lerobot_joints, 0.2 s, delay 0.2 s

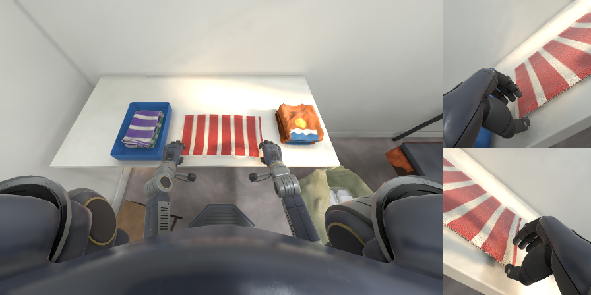R joints -14 -31 8 112 -6 -20 12, 402 -192 34, 43 2 -90, 90 3 43, 36, tips 15 21 125, 21 73 125, 4 73 125, -12 73 122, -28 75 109. L joints 25 -32 -13 112 26 -23 -38, 401 187 34, 42 -1 -91, -91 3 -42, 37, tips 15 -21 124, 21 -72 126, 4 -72 125, -13 -73 121, -27 -74 110. Torso joints 624. Base. Head 0 62. Camera 95 0 667, 47 0 -88, 0 -100 0
{"right_j1.pos": -14.0, "right_j2.pos": -30.8, "right_j3.pos": 8.3, "right_j4.pos": 112.2, "right_j5.pos": -6.2, "right_j6.pos": -19.8, "right_j7.pos": 11.9, "right_grip.pos": 38, "right_thumb_x.pos": 14.9, "right_thumb_y.pos": 21.4, "right_thumb_z.pos": 124.5, "right_index_x.pos": 20.8, "right_index_y.pos": 72.6, "right_index_z.pos": 124.9, "right_middle_x.pos": 4.0, "right_middle_y.pos": 72.7, "right_middle_z.pos": 125.4, "right_ring_x.pos": -12.4, "right_ring_y.pos": 73.2, "right_ring_z.pos": 121.9, "right_little_x.pos": -27.7, "right_little_y.pos": 74.9, "right_little_z.pos": 109.0, "left_j1.pos": 25.1, "left_j2.pos": -32.0, "left_j3.pos": -13.4, "left_j4.pos": 112.4, "left_j5.pos": 26.2, "left_j6.pos": -23.4, "left_j7.pos": -38.0, "left_grip.pos": 38, "left_thumb_x.pos": 14.8, "left_thumb_y.pos": -20.7, "left_thumb_z.pos": 124.4, "left_index_x.pos": 21.1, "left_index_y.pos": -72.0, "left_index_z.pos": 125.5, "left_middle_x.pos": 4.0, "left_middle_y.pos": -72.4, "left_middle_z.pos": 125.4, "left_ring_x.pos": -12.7, "left_ring_y.pos": -73.1, "left_ring_z.pos": 121.3, "left_little_x.pos": -27.3, "left_little_y.pos": -74.5, "left_little_z.pos": 109.6, "t1.pos": 624.4, "forward.pos": 0.0, "left.pos": 0.0, "turn_left.pos": 0.0, "pan.pos": -0.1, "tilt.pos": 61.9}

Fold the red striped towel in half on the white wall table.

{"right_j1.pos": -14.6, "right_j2.pos": -30.2, "right_j3.pos": 8.8, "right_j4.pos": 113.7, "right_j5.pos": -5.7, "right_j6.pos": -22.7, "right_j7.pos": 11.7, "right_grip.pos": 38, "right_thumb_x.pos": 14.9, "right_thumb_y.pos": 21.4, "right_thumb_z.pos": 124.1, "right_index_x.pos": 20.7, "right_index_y.pos": 72.7, "right_index_z.pos": 124.9, "right_middle_x.pos": 3.9, "right_middle_y.pos": 72.4, "right_middle_z.pos": 125.6, "right_ring_x.pos": -12.3, "right_ring_y.pos": 73.3, "right_ring_z.pos": 121.9, "right_little_x.pos": -27.7, "right_little_y.pos": 74.7, "right_little_z.pos": 109.0, "left_j1.pos": 22.0, "left_j2.pos": -31.0, "left_j3.pos": -12.3, "left_j4.pos": 113.6, "left_j5.pos": 20.5, "left_j6.pos": -24.6, "left_j7.pos": -30.8, "left_grip.pos": 38, "left_thumb_x.pos": 14.7, "left_thumb_y.pos": -20.3, "left_thumb_z.pos": 124.6, "left_index_x.pos": 21.1, "left_index_y.pos": -72.0, "left_index_z.pos": 125.6, "left_middle_x.pos": 4.0, "left_middle_y.pos": -72.4, "left_middle_z.pos": 125.6, "left_ring_x.pos": -12.4, "left_ring_y.pos": -72.9, "left_ring_z.pos": 121.4, "left_little_x.pos": -28.1, "left_little_y.pos": -73.9, "left_little_z.pos": 109.8, "t1.pos": 623.9, "forward.pos": 0.0, "left.pos": 0.0, "turn_left.pos": 0.0, "pan.pos": -0.1, "tilt.pos": 61.9}
